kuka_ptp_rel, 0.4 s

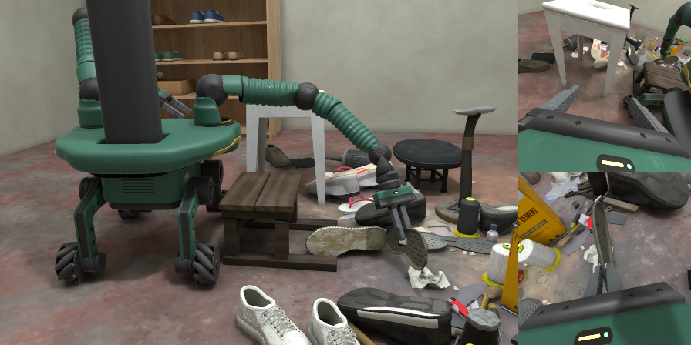R joints 75 91 -47 58 27 28 -108, -147 -793 114, -53 -23 -82, -24 96 -11, 11. L joints 30 35 33 116 52 49 47, 448 3 391, 0 -82 -58, -100 1 -1, 110. Torso joints 31. Base. Camera -1319 -466 687, 95 8 -30, 8 -100 -3

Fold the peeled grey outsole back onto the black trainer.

R: PTP_REL {A1 0.29, A2 0.41, A3 -1.92, A4 -0.68, A5 2.80, A6 7.55, A7 12.19}
R: GRIP(9.4)
